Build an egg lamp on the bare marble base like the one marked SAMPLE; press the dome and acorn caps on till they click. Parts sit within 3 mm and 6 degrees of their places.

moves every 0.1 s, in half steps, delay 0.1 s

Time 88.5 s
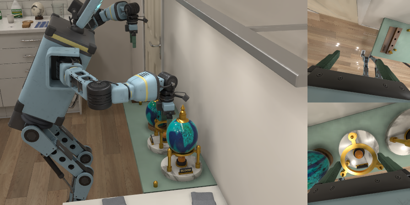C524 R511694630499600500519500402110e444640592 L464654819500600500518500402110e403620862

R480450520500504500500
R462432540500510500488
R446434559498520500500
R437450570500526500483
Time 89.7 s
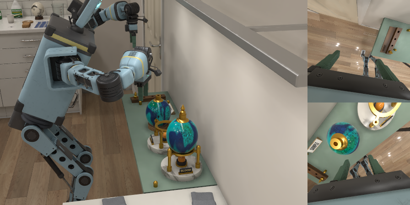C524 R483678675500600500463500407052e460635605 L463654819500600500518500402110e403619862

R486538599502540500500e559508574
R488542601502540500494
R490542602500538500500
R490542604500538500500
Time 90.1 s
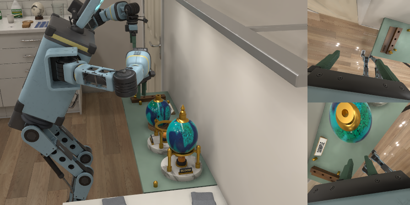C524 R479687699499600500435499424034e473638623 L463653819500600500518500402110e403620862

R490544604502538498500
R490544602502536498500e531522593
R490544600502534500500e525520599
R490546602500532500500
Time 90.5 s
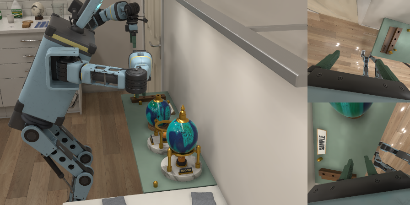C524 R477696719500600500419500441034e480643644 L464653819500600500518500402110e403619862

R490550600500526498500
R493552594502520498500
R495548574502512500500
R495542548
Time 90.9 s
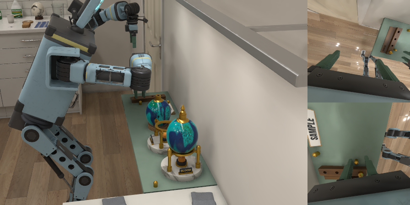C524 R475706740499600500410500457034e481650664 L463654819500600500518500402110e403619862

R498524524
hold
hold
hold
